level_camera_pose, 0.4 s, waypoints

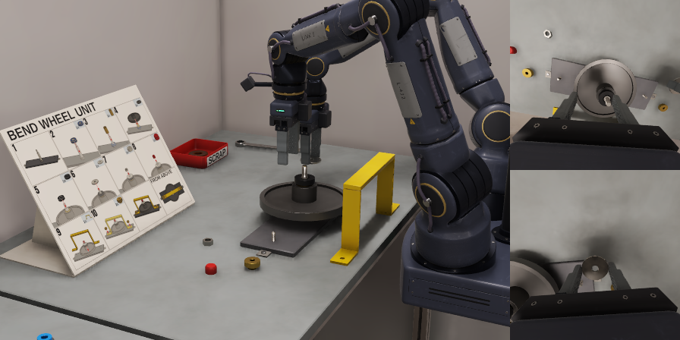R 130 586 1793, 0 100 0, 45 0 89, 50. L 67 506 1564, 0 100 1, 33 -1 94, 66. Base. Camera 1527, 0 33 94, 100 1 0
R533646698500600500545500589050 L517626641500600501533499594066 B500500500

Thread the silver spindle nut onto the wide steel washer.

R529636674500600500545500589041 L495626628500600500505500600055
